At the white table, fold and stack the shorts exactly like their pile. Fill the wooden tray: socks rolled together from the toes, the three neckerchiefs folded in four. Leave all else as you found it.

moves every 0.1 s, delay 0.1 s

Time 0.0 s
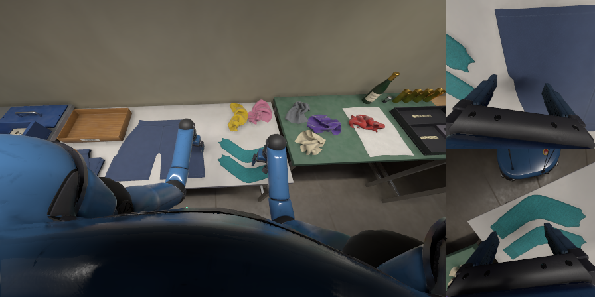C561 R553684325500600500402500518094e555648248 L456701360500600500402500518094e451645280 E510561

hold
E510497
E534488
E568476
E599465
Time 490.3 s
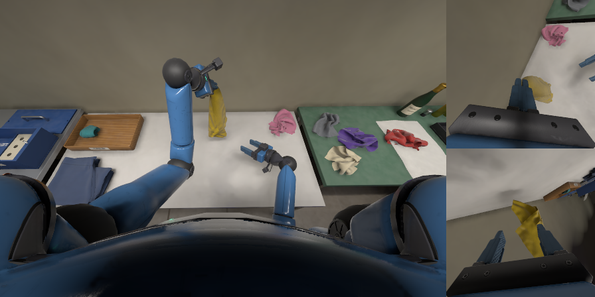C560 R531669351430532564429481432067e553649236 L492598378538566565532556424002e461628301 E500560

R501508496508495495500 L502498500496491489500
R500506496508495496503 L502499499496492490500
R500504497509495496500 L501500499495492490500
R500503498508496496500 L501500500496492490500
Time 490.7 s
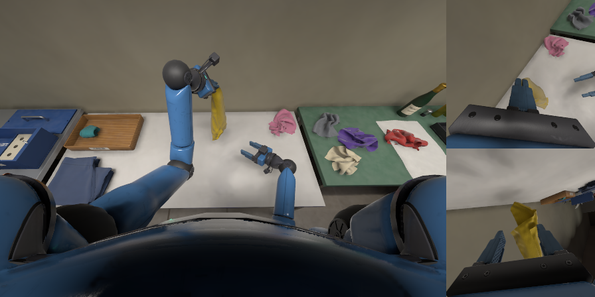C560 R531672349427528562434495425067e552649236 L493597378540564565550544426002e460628300 E500560

R500501500505497497500 L500499500498495494500
R500500500 L500499500499498498500
hold
hold
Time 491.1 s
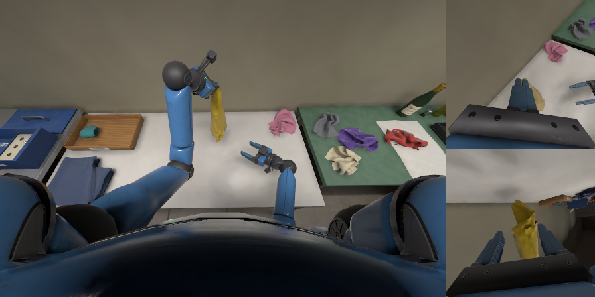C560 R531673349426528562436501423070e553649237 L493597378540564566556540427002e460629300 E500560

hold
hold
hold
hold
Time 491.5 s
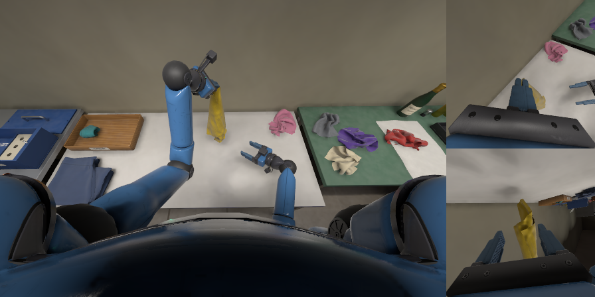C560 R531673349426528562436500423070e553649237 L493597378540564566556540427002e460629300 E500560

hold
R499499499
hold
R500500500
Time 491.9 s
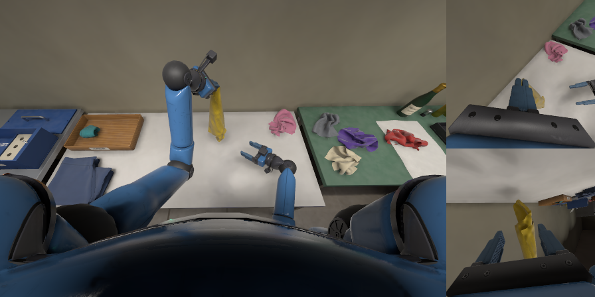C560 R531672349426528562436500423070e552649236 L493597378540564566556540427002e460629300 E500560

hold
hold
hold
hold
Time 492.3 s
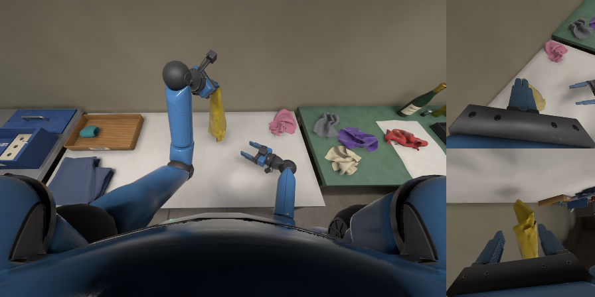C560 R531673349426528562436500423070e553649236 L493597378540564566556540427002e460629300 E500560

hold
hold
hold
hold
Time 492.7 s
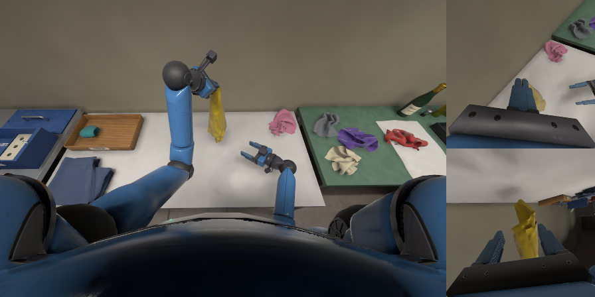C560 R531673349426528562436500423070e553649236 L493597378540564566556540427002e460629300 E500560

hold
hold
hold
hold
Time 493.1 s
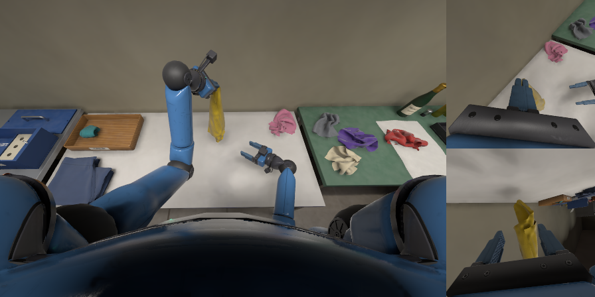C560 R531673349426528562436500423070e553649236 L493597378540564566556540427002e460629300 E500560

hold
hold
hold
hold
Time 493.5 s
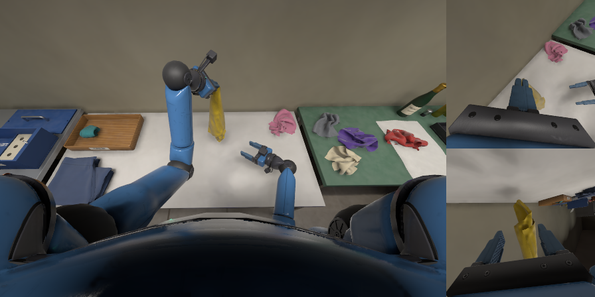C560 R531673349426528562436500423070e553649236 L493597378540564566556540427002e460629300 E500560

hold
hold
hold
hold
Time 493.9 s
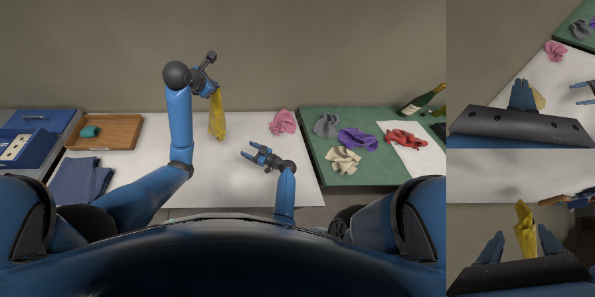C560 R531673349426528562436500423070e553649236 L493597378540564566556540427002e460629300 E500560

hold
hold
hold
hold
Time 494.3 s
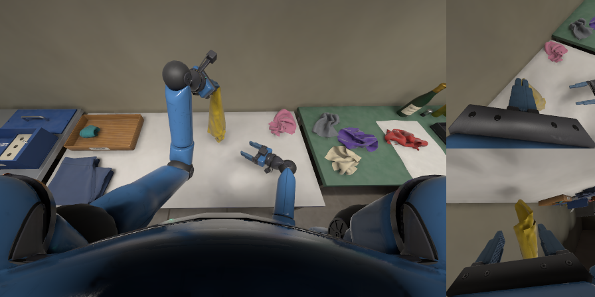C560 R531673349426528562436500423070e553649236 L493597378540564566556540427002e460629300 E500560

hold
hold
hold
hold
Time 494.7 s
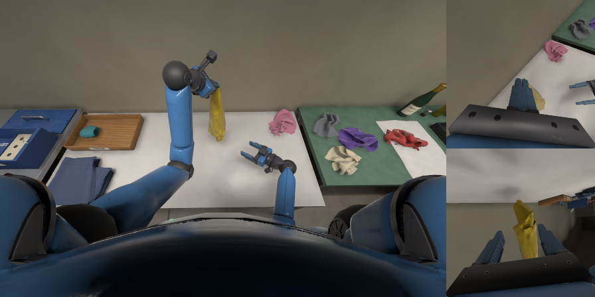C560 R531673349426528562436500423070e553649236 L493597378540564566556540427002e460629300 E500560

hold
R500499500500500500497
R501499500500499500500 L501500500500503500500
R501499501500497500500 L503500500500507500500
R503498502500496501500 L504499500500508500500
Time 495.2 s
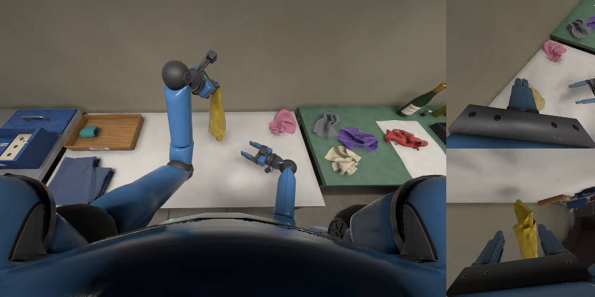C560 R531672349425528561437500422070e553649237 L494597378542564564553540425002e460628300 E500560

R504497503500496501496 L504499500500508500500
R505497504501496500500 L505500500500509500500
R506496504501496500500 L505500501500509500500
R507496505500496500500 L505499501500508499500
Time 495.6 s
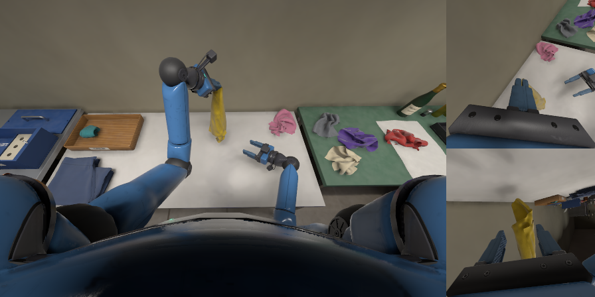C560 R533671351422526556442501419063e554650241 L496597378550564558543540419002e458627301 E500560

R507495506500496501496 L506499500500508499500
R507495506500496501500 L507500500500508500500
R508495506500496500500 L507500500500509500500
R507495506500496500500 L507500500500509500500
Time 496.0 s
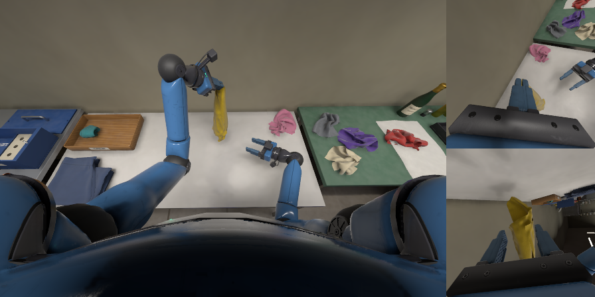C560 R537669354418526551448500415059e557649249 L499597379558563551532540414002e457626304 E500560

R506495506500496501496 L506499501500508500500
R506495507501497501500 L507499501500508500500
R505496506501497500500 L507500501500508500500
R503496505500496500500 L507500500500508500500
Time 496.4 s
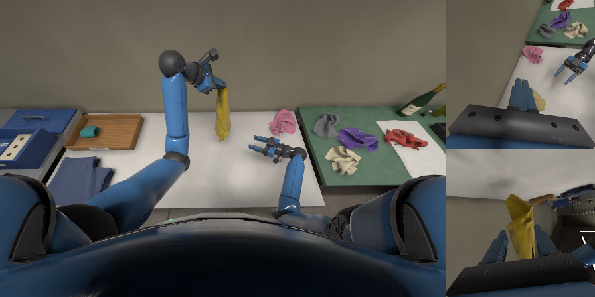C560 R539667356415524547452500412055e559649255 L502597379564564543521540411002e457624306 E500560

R501496505500496500495 L507499500500509500500
R500497505500496501500 L508499501500509500500
R499497505500496501500 L508500501500508500500
R497497505500496500500 L508500500500508500500
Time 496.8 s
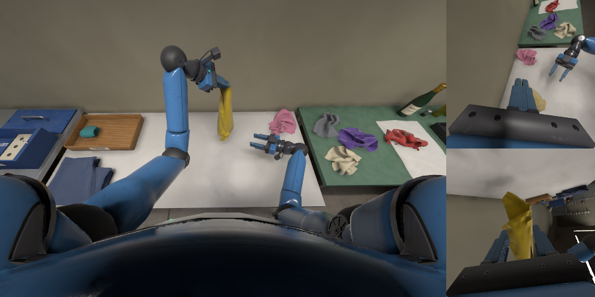C560 R540666359412524541458500409050e562648261 L505597380569564534509540409002e457621309 E500560

R495497505500496500496 L507499500500508500500
R494497505500496500500 L507499500500508500500
R494497505501496501500 L507500500500508500500
R494497505501496501500 L507500500500509500500
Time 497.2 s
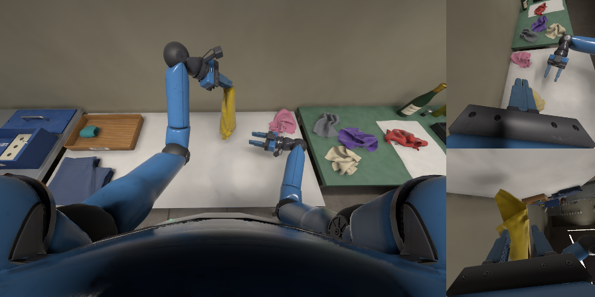C560 R537665361409523536463500407046e563646265 L509597380573564526498540408002e457618311 E500560

R493498504500496500496 L506499501500509500500
R492497504500497500500 L506499501500508500500
R492498504500497501497 L506499500500508499500
R493497504500496501500 L506500500500508500500
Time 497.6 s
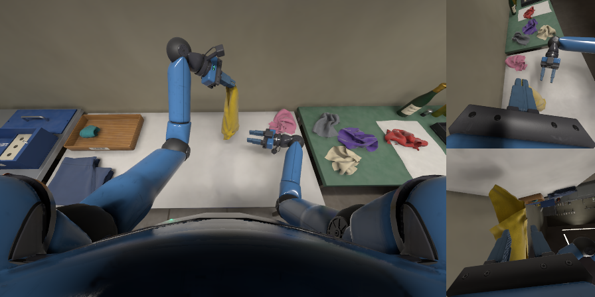C560 R534664363407522531468500405039e563645269 L512597380576563516486540409002e458615314 E500560

R494497504500496500500 L505500500501508500500
R495499503501496500500 L505499500500508500500
R496499502501496501496 L504500500500508500500
R497499501500496501500 L504499500500508500500
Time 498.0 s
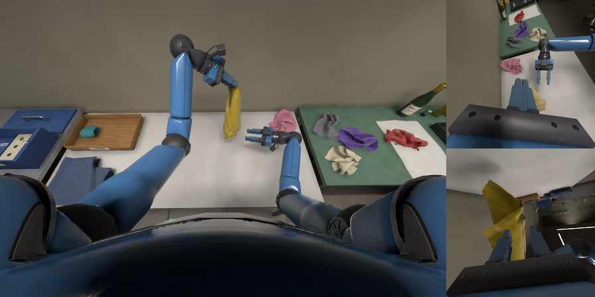C560 R531663364405521525474501403035e564644274 L514597380577563507475540412002e459612316 E500560

R498499501500497500500 L503499500500508500500
R499499501500498500500 L502499500500505500500
hold
hold
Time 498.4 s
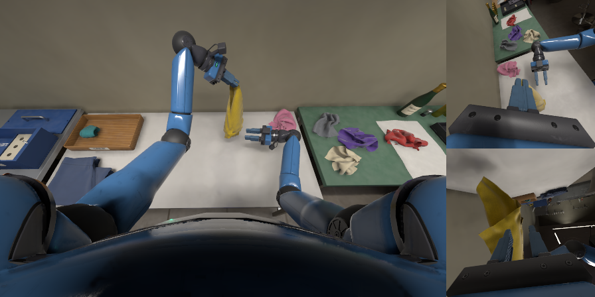C560 R531663365405521522478500403035e564643276 L515597380577563501468540414002e459609318 E500560

hold
hold
hold
hold
hold
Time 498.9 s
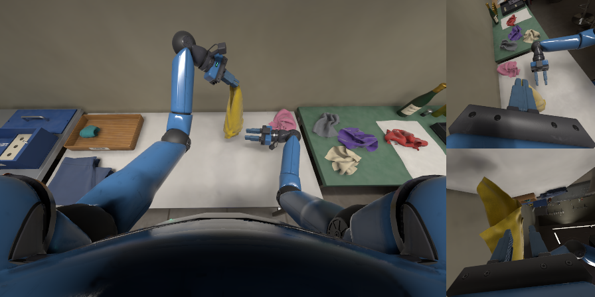C560 R531663365405521522478500403035e564643276 L515597380577563501468540414002e459609318 E500560

hold
hold
hold
hold
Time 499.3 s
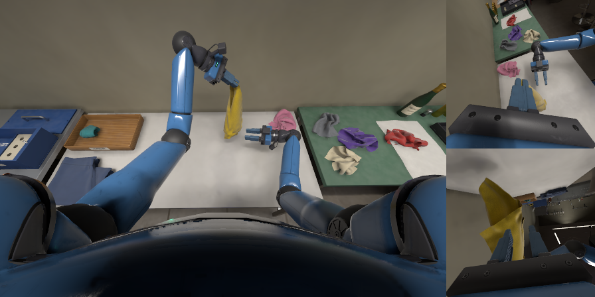C560 R531663365405521522478500403035e564643276 L515597380577563501468540414002e459609318 E500560

hold
hold
hold
hold
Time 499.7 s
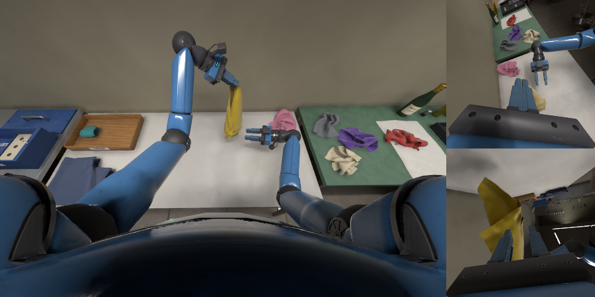C560 R531663365405521522478500403035e564643276 L515597380577563501468540414002e459609318 E500560

hold
hold
hold
hold
hold
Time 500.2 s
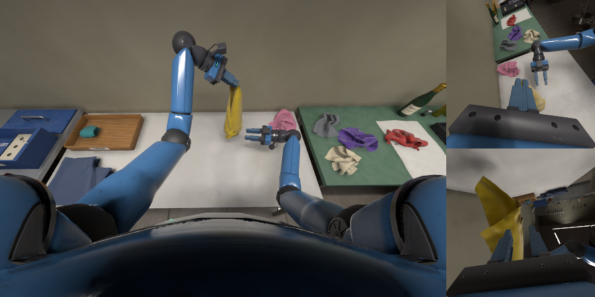C560 R531663365405521522478500403035e564643276 L515597380577563501468540414002e459609318 E500560

hold
hold
hold
hold
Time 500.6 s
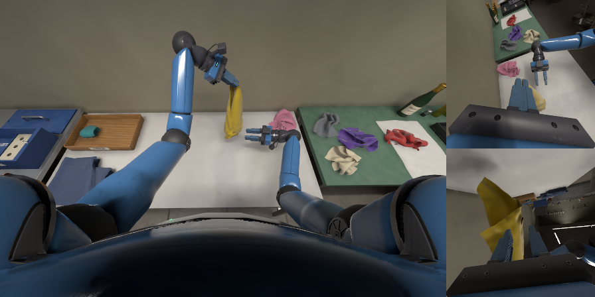C560 R531663365405521522478500403035e564643276 L515597380577563501468540414002e459609318 E500560

hold
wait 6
R497500499
R495500499500501501497
R491501498
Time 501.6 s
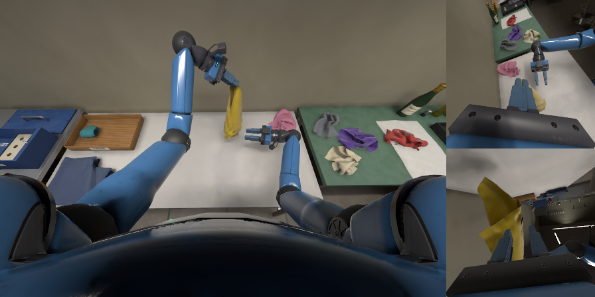C560 R530663365405520522477500403035e564643275 L515597380577563501468540414002e459609318 E500560

R488502497501501501500
R486502498
R485502498500501501500
R484502497500501501500
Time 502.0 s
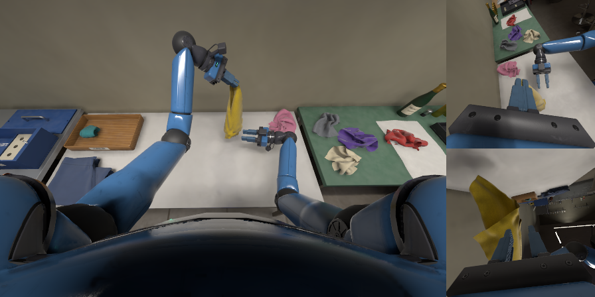C560 R525664364405519524476501403032e562644273 L515597380577563501468540414002e459609318 E500560

R485503497500501501496
R487502498
R489501499501501501500
R491501500 L500500500
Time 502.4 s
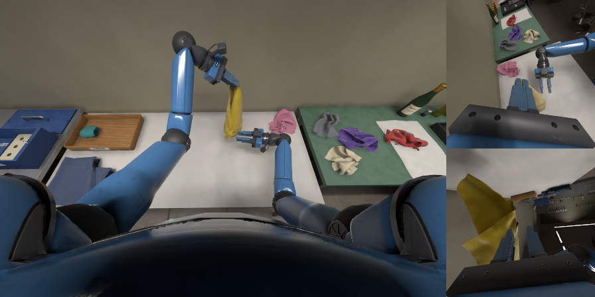C560 R519665363405518525475500403028e560645270 L515597380577563501468540414002e459609318 E500560

R492501500
R493501500
R493501501
R493501501
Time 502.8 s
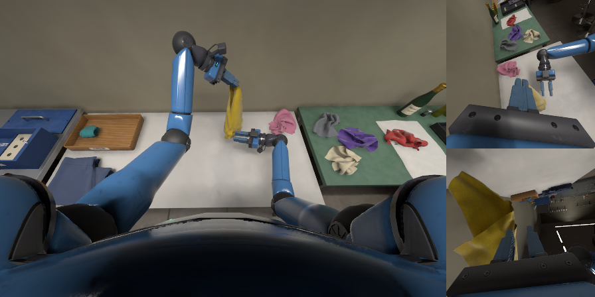C560 R515666363405517526474501403028e559645270 L515597381577563501468540414002e459609318 E500560

R494501501
R494501501
R494501502
R494501502
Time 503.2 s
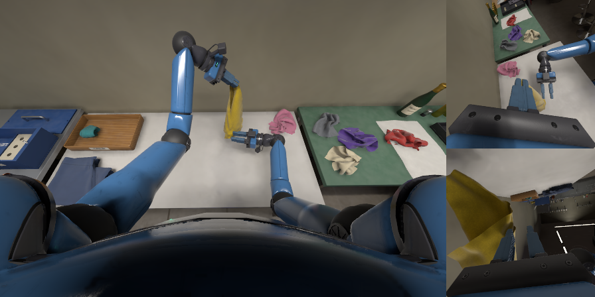C560 R512666364405517526474501403028e558645271 L515597381577563501468540414002e459609318 E500560

R495500502
R495500501
R495501501
R496501501
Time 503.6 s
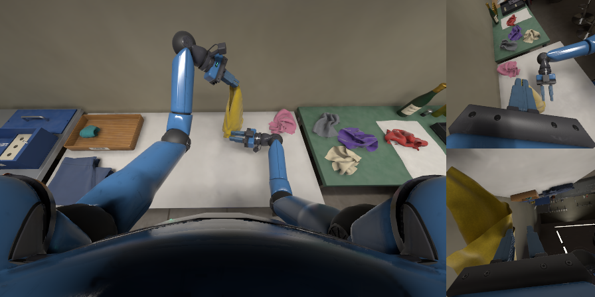C560 R510667365405517525474501403028e557645271 L515597381577563501468540414002e459609318 E500560

R497500501
R497500501
R497500501
hold
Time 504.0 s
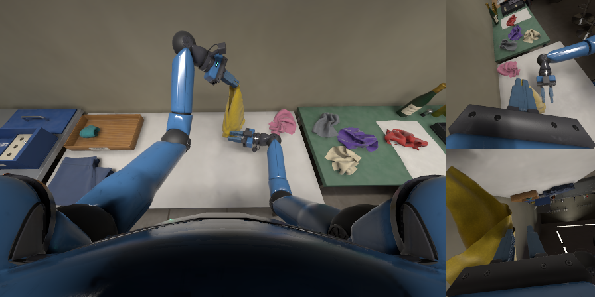C560 R508667365405517526474501403028e557645272 L515597381577563501468540414002e459609318 E500560

hold
R500500500
hold
hold
hold
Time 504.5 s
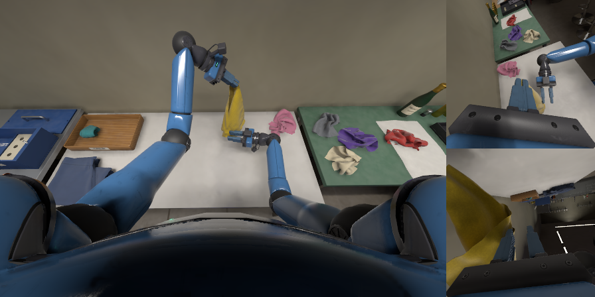C560 R508667366405517526474501403028e557645272 L515597381577563501468540414002e459609318 E500560

hold
R500500500497501501500
R500500501493501502500
R501500501492501502500
R501499501493501502500
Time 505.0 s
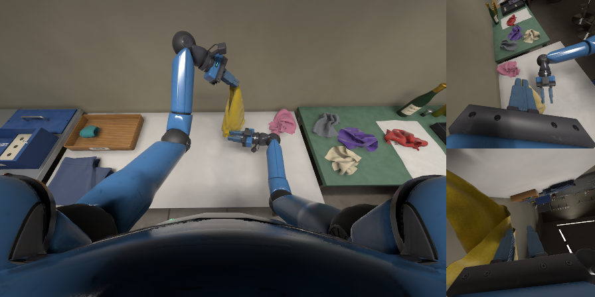C560 R508667366405517525473492404028e557645273 L515597381577563501468540414002e459609318 E500560

R500499501493501502500
R500500501493501502500
R500500501493502501500
R501499501493502501500
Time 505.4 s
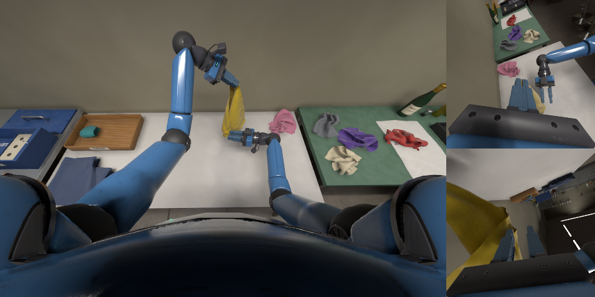C560 R508667367405517526471481406028e557644273 L515597381577563501468540414002e459609318 E500560

R501500500493501502500
R501500501493501502500
R500500501493501502500
R500500501493501502500
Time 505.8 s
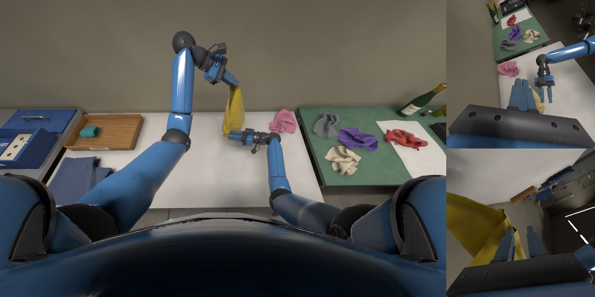C560 R509667367405517525470470409028e557644274 L515597381577563501468540414002e459609318 E500560

hold
hold
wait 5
L500500500
R500500499e500497500 Le500499499
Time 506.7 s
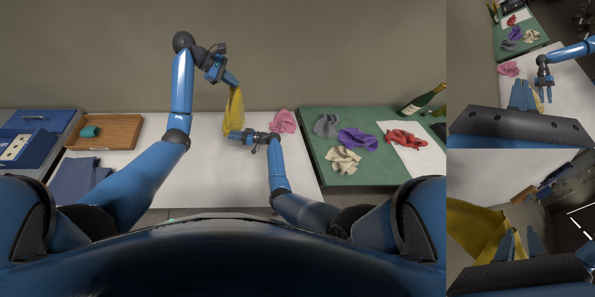C560 R509667367405517525470467410028e557644274 L515597381577563501468540414002e459609318 E500560

Re500492501 Le499497497
Re500487502 L500501499e499495495
R500500500e500484503 Le499493494
Re500482504 Le499492494
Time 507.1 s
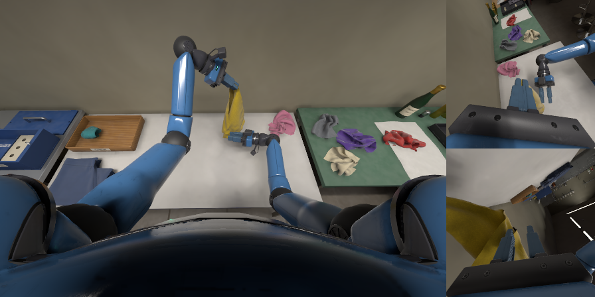C560 R509672367405517525470467410028e557644275 L515602381577563501468540414002e459612316 E500560

Re500480505 Le499491493
Re501478506 Le499489493
Re501476508 Le499489493
Re501477508 Le499489493
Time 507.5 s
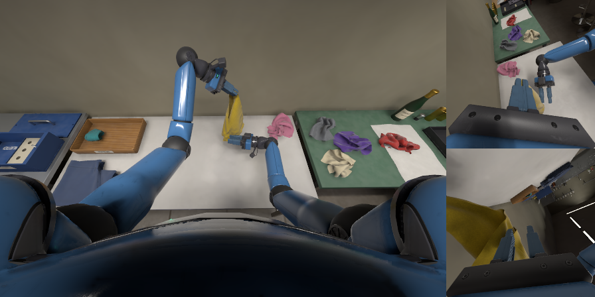C560 R509681367405517525470467410028e558643278 L515611381577563501468540414002e458616313 E500560

Re501478508 L499499500e499489494
Re501480508 Le499490495
R500499500e501483507 L500499500e499491496
Re500487506 Le500494497
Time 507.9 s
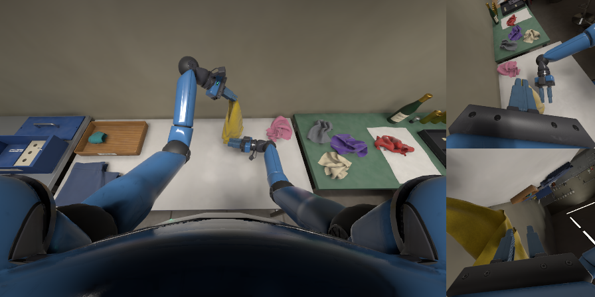C560 R509688367405517525470467410028e558641281 L515618381577563501468540414002e458618311 E500560

L500499499
hold
hold
hold
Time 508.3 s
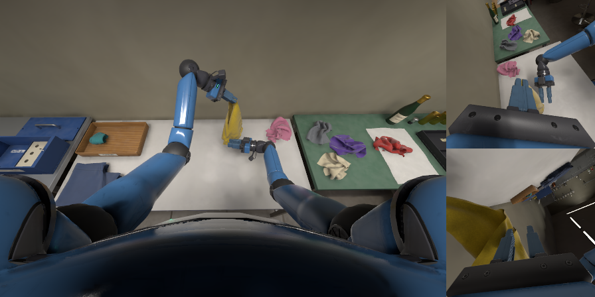C560 R509689367405517525470467410028e558640282 L515619380577563501468540414002e458619310 E500560

L500499500
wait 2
R502499498
R504498497500500500503
R506498495
R509497493500500500504
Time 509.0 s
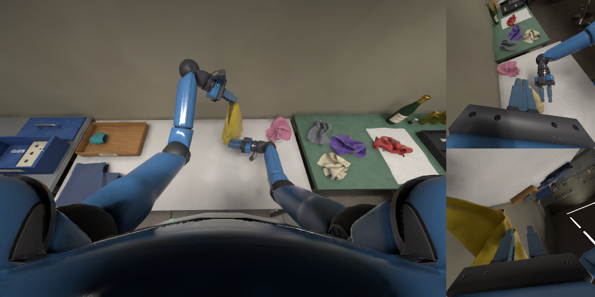C560 R510688366405517525470467410030e559641280 L515619381577563501468540414002e458619310 E500560

R512496491
R514496491
R515496491
R516497492500500500503
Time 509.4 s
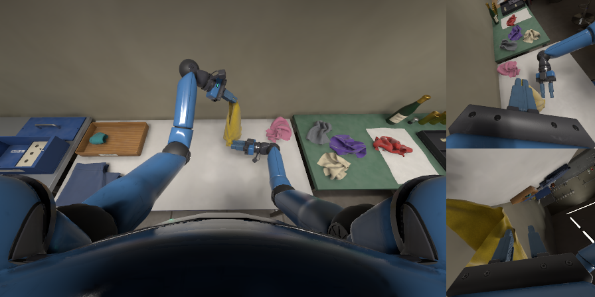C560 R515687363405517525470467410032e560643276 L515619381577563501468540414002e458619310 E500560

R516498494
R516498497
R517498498503496496500
R520499499506493492500
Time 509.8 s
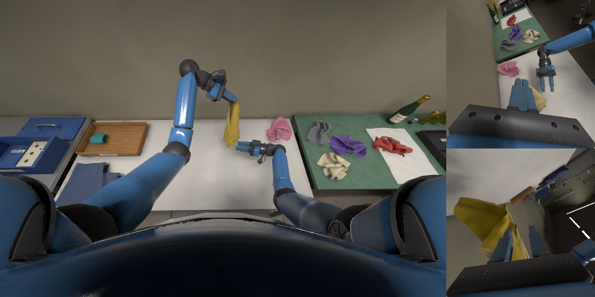C560 R523686360405518525470468410035e562643275 L515619381577563501468540414002e458619310 E500560

R523499500508492490500
R524500500508491490503
R526500500508491490500
R528500499507491490500
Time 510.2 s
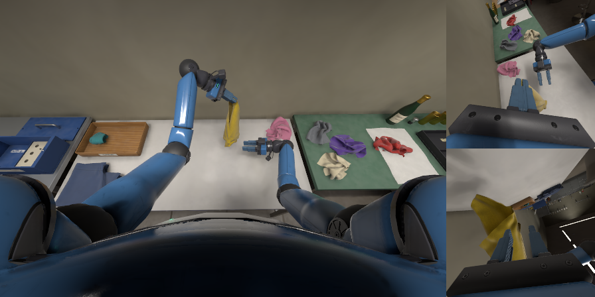C560 R533686360406530516479483404035e566641280 L515619381577563501468540414002e458619310 E500560

R529499499507492489500 L501499499500502500500
R528499500508492489500 L501500499500503500500
R527500500508491490500 L502500498500504500500
R525500500507491490500 L503500497500504500500
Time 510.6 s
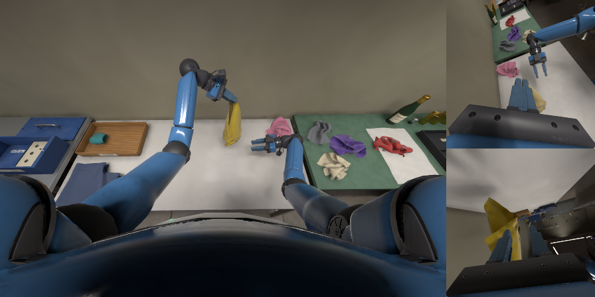C560 R544686360409541509488495401038e570639283 L515619380577563499466540415002e458618311 E500560

R522500500507491490500 L504500496500504500500
R520500500508491490503 L505500496500504500500
R516500499508492490500 L506500496500504500500
R511499499507492490500 L507501495500503500500
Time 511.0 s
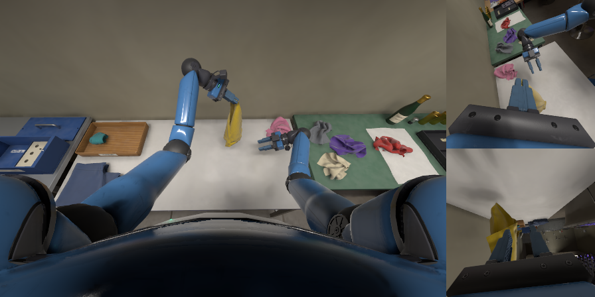C560 R555686360417555502503509400038e573636287 L517619379577563494460540417002e459617312 E500560

R507499500505492492500 L507501494500503500500
R505500502503492494500 L507501493500504500500
R505500502503492495500 L508500493500504500500
R504500503503492495500 L509501494500504500500
